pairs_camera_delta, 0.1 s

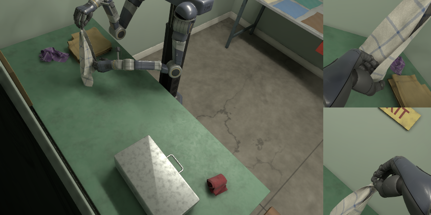R -444 -451 1304, -38 87 33, -36 19 -91, 0, tips 16 50 120, 23 55 124, 3 56 124, -13 52 122, -28 54 110. L -415 -308 1517, -58 -41 70, 80 -44 41, 23, tips 15 -28 124, 21 -66 125, 4 -66 125, -13 -66 121, -27 -68 110. Base. Camera 2041, 10 -59 -80

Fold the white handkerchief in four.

R: position x=+0 y=+0 z=+0 thumb thumb_x=+3 thumb_y=+15 thumb_z=-8 index index_x=-3 index_y=-13 index_z=-6 middle middle_x=+1 middle_y=-6 middle_z=-3 ring ring_x=+0 ring_y=+0 ring_z=+0 little little_x=+0 little_y=+0 little_z=+0 | L: position x=+0 y=+0 z=+3 grip=-1 thumb thumb_x=-1 thumb_y=+0 thumb_z=+0 index index_x=+0 index_y=+0 index_z=+1 middle middle_x=+0 middle_y=+1 middle_z=+0 ring ring_x=+0 ring_y=-1 ring_z=+0 little little_x=+0 little_y=-1 little_z=+0 | base forward=+0 left=+0 turn_left=+0.0
